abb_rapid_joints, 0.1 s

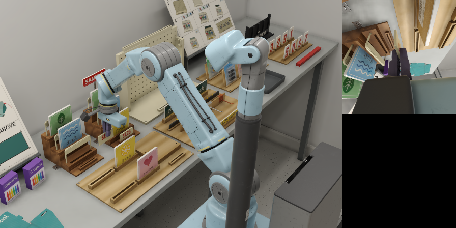R joints 7 43 -1 89 -4 59 59, 626 -41 991, -1 15 -99, -100 -1 1, 3. Torso joints 583. Base. Camera -451 921 2017, 52 -65 -55, -78 -63 1
MoveAbsJ [6.6,42.7,-0.9,88.7,-3.9,59.3,58.8], vmax, fine, tool0;
g_MoveTo 2.6;
Set_torso [582.8];
Set_base [0.0,0.0,0.0];

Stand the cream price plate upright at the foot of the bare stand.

MoveAbsJ [2.9,48.0,-1.0,83.6,-2.9,58.2,62.3], vmax, fine, tool0;
g_MoveTo 0.0;
Set_base [0.0,-0.2,0.0];
